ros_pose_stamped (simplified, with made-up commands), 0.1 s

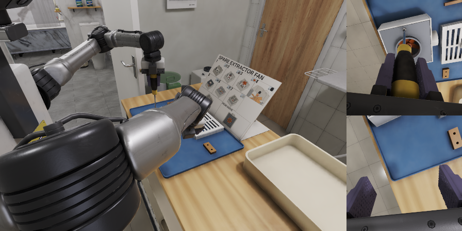R 530 46 203, -7 50 -86, 99 14 0, 94. L 447 350 236, 0 2 -100, 100 -5 0, 29. Base. Camera 456 -429 598, 8 82 -57, 100 -10 1
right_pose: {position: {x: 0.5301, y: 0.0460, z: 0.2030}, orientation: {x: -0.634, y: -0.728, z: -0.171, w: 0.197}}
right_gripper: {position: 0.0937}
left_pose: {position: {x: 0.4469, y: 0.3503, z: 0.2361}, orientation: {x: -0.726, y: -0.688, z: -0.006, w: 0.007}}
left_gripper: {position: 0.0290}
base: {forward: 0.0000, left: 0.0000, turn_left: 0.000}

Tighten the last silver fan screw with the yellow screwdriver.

right_pose: {position: {x: 0.5298, y: 0.0458, z: 0.2031}, orientation: {x: -0.634, y: -0.728, z: -0.171, w: 0.197}}
left_pose: {position: {x: 0.4469, y: 0.3502, z: 0.2286}, orientation: {x: -0.711, y: -0.703, z: -0.006, w: 0.007}}
left_gripper: {position: 0.0008}
